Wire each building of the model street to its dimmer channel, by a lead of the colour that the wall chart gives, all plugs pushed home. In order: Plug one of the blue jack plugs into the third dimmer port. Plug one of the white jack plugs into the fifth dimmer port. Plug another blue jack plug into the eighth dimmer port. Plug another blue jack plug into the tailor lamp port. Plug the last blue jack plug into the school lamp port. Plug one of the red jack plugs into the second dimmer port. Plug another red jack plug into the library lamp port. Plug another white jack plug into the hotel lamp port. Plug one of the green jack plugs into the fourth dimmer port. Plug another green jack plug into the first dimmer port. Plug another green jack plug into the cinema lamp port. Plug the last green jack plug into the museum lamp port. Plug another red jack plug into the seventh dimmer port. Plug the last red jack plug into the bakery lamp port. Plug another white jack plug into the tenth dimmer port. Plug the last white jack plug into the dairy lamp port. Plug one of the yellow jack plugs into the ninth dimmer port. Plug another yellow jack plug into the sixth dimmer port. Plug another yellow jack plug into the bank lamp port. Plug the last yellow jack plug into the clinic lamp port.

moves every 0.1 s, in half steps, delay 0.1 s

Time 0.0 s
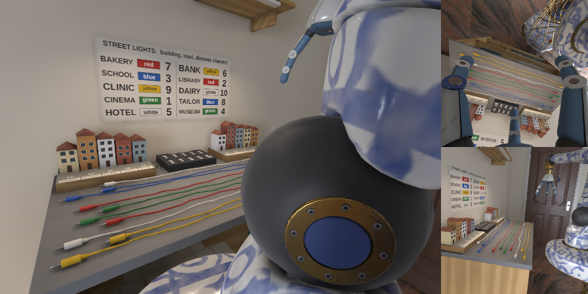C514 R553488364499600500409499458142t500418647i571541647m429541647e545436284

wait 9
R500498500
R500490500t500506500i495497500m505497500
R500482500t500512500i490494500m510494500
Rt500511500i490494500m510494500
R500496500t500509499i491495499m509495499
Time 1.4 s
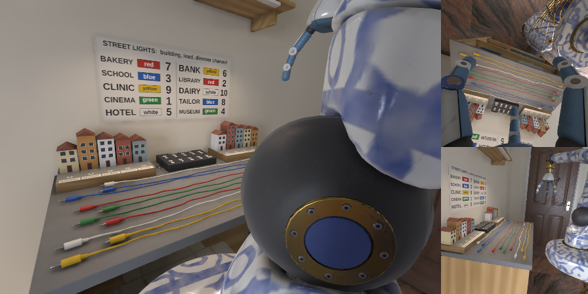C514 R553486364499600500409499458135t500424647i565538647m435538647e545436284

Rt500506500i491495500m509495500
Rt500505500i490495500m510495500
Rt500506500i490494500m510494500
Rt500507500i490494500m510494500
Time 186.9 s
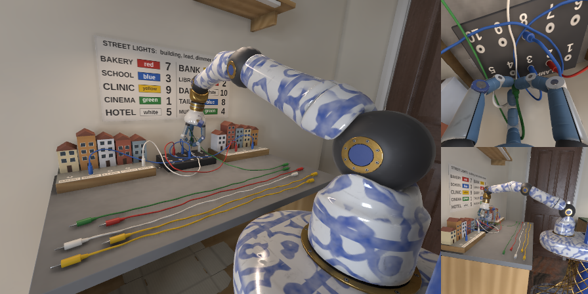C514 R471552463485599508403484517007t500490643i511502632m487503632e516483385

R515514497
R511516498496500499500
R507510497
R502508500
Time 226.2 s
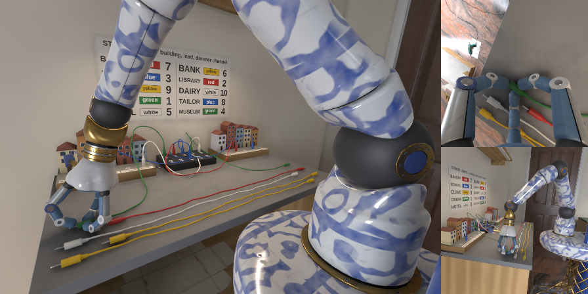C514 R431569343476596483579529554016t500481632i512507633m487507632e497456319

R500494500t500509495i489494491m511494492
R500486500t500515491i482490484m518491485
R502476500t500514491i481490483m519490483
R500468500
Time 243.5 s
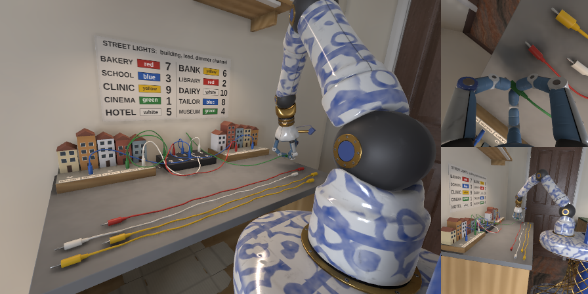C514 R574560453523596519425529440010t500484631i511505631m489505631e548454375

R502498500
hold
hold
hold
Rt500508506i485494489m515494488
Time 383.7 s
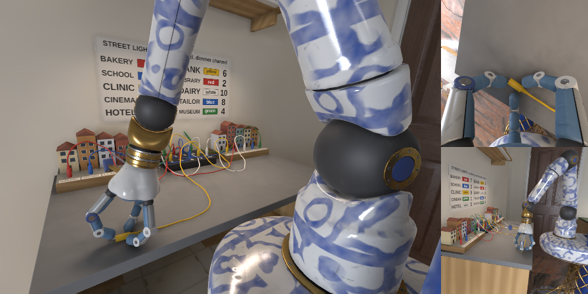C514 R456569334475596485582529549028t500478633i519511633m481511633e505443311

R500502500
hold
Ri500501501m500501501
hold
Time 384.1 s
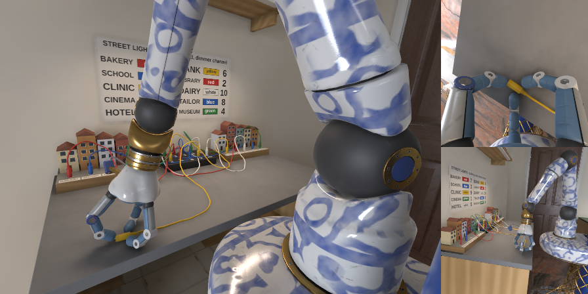C514 R456569334475596485582529549027t500478633i519510632m481510632e505443311

hold
Rt500505500i496498501m504499501
hold
Rt500505500m504498501
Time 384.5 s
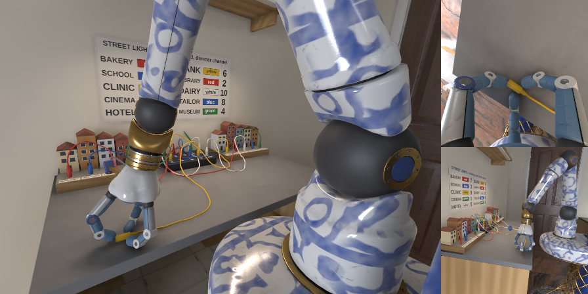C514 R456569334475596485582529549026t500479633i518510632m481510632e505443311

R500502500498502500500t500499500i495498500m504498500
Ri495498500m504498500
R500502502500500500500i495498500m504498500
Ri495498500m504498500
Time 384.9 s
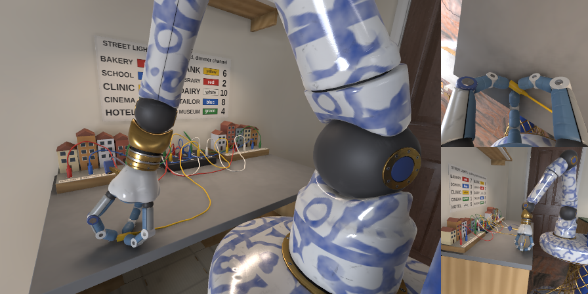C514 R456569334475596485583529548017t500481632i513507633m487508632e505443311

R500500500t500506497i493496495m507496495
R500494500t500512493i486492488m515492488
R500486500t500517489i480489480m520489481
R500476500t500514491i481490482
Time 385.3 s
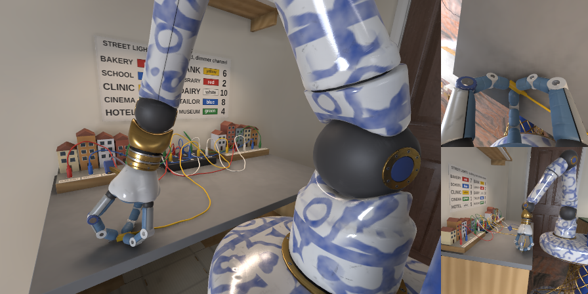C514 R455569334475596485583529548012t500483631i511505632m488506632e506442311

R500468500m519490483
R500468500
R500470500
R500478502
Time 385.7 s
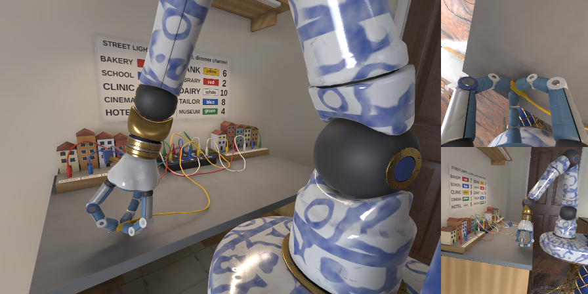C514 R456563334475596485583529548011t500484632i511505632m489505631e511440311

R500486500
R500492500
hold
hold
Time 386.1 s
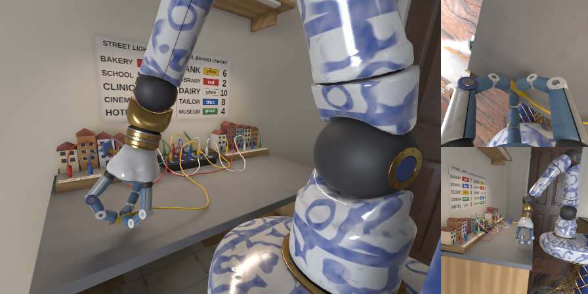C514 R456559335475596485583529548011t500484632i511505632m489505631e514439310

Ri480491483m519491484
Rt500506503
Rt500507507i485493488m515493489
Rm515493488
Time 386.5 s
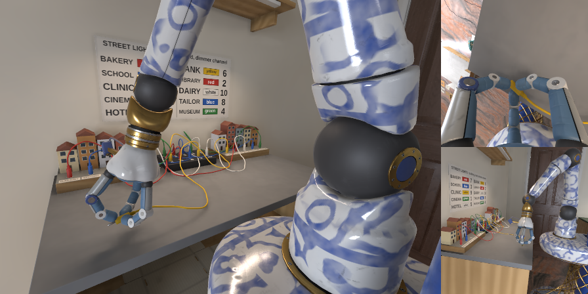C514 R455559334475596485583529548010t500485636i511504632m488504632e514439310

Rt500508501m516495488
Rt500507499i484495487
hold
hold
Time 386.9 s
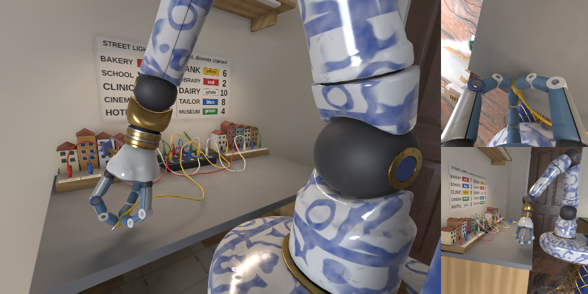C514 R455559334475596485583529548008t500487640i511504632m488504632e514439310

hold
hold
hold
R494490507504496501500
R488478518508488502500
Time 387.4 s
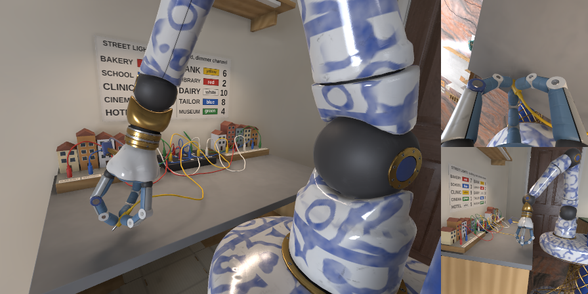C514 R455559334475596485583529548008t500488640i511504632m488504632e514439310

R478458536514476503500
R469442553522466504500
R460434565527458506500
R454432576530452504500e492502500
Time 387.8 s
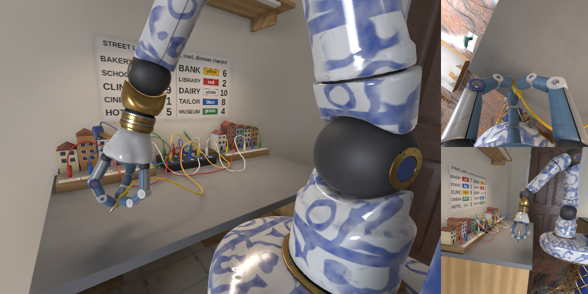C514 R451551342475596490573525564008t500488640i511504632m488504632e516438311

R451442582532448503500
R448454583535448501500
R448468583535448499500
R448480583533448497500
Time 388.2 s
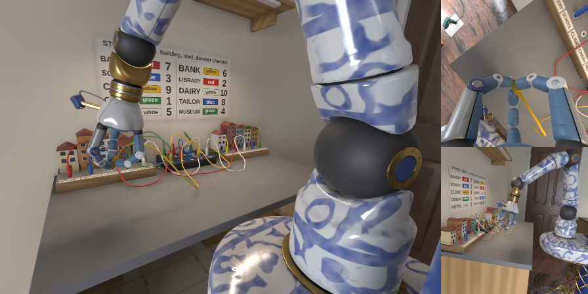C514 R441539359474597503543509590008t500488640i511504632m488504632e512439312

R446490585534448495500
R448498583534448495500
R448500583534448493500
R448500583535450491500
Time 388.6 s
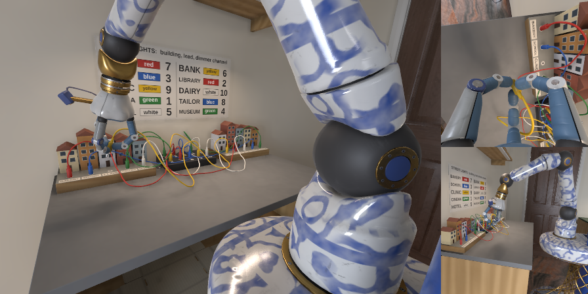C514 R428536380474595518500482598008t500488640i511504632m488504632e499447319

R448502583533450488500
R449510581533450488500
R458536567529456490500e456544528
R470560547524466491500e460542518
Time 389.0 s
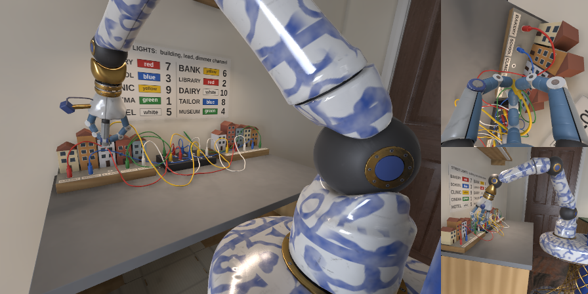C514 R417538397474592530463462585008t500488640i511504632m488504632e489456326

R483564525518478493500
R494556509511488498500
R500538500
R500520498
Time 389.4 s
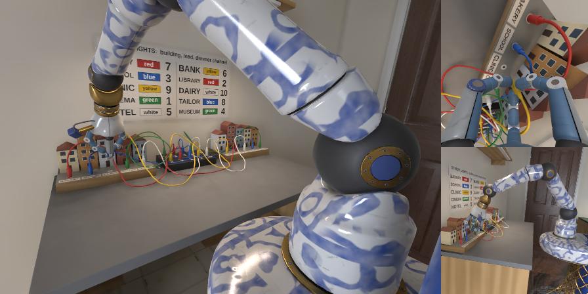C514 R414550402474590536449456574008t500488640i511504632m488504632e484461328

R500508498500500500500
hold
hold
hold
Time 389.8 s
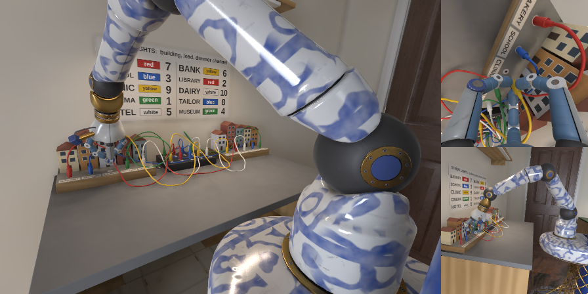C514 R414552402473590536449455574008t500488640i511504632m488504632e484461328

hold
R500502500498500500500
R501506496496498499500
R501512494495498497500
R502516492493498496500
R500516498
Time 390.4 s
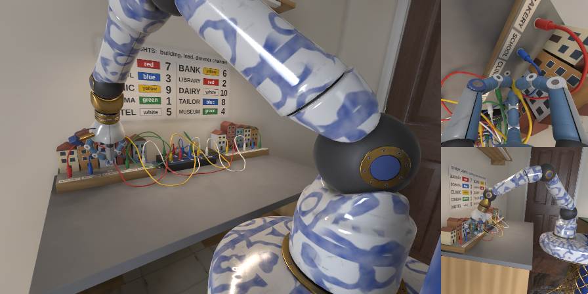C514 R414554401474591533448458574008t500488640i511504632m488504632e483462330

R501512506498500500500
R500510508
R500508508
R501508504
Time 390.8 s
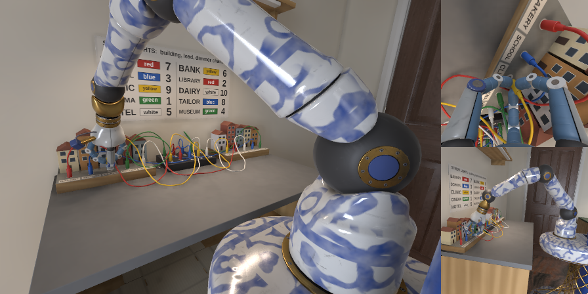C514 R414556402475592531447460575008t500488640i511504632m488504632e483463331

R502508502
R500510500
R500512500
R500512498
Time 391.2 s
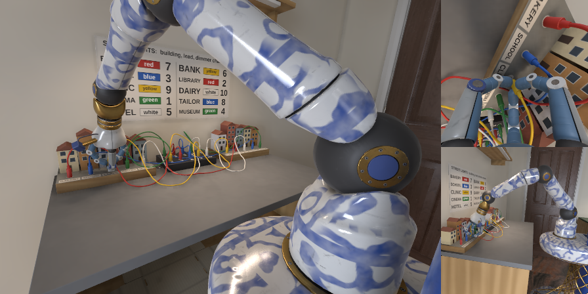C514 R414558403475591531447460575008t500488640i511504632m488504632e482464332

R500512498
R500508500
hold
hold
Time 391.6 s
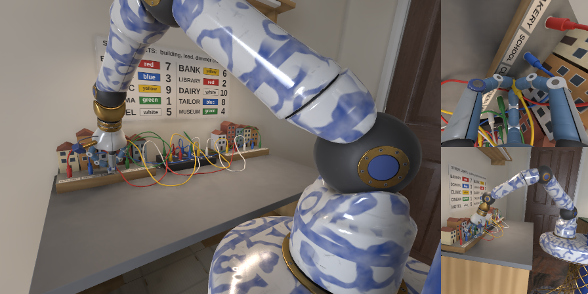C514 R414559403474591531448460575008t500488640i511504632m488505632e482464332

hold
hold
R500502500t500499492i499503501m502502501
R500498500t500493490i504506501m496505501
Rt500489490i507508500m493507501
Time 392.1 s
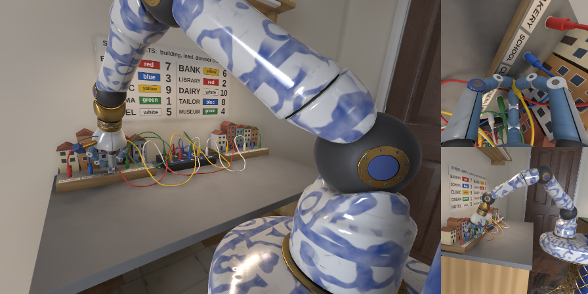C514 R414559403475592531447460575009t500488639i512504632m488505632e482464332

R502498502498500500500t500492497i507508500m493507501
R502494502493500494500t500497501i506506500m495504500
R500488502484500491500t500501503i504504501m499500500
R497484504477500485500t500501502
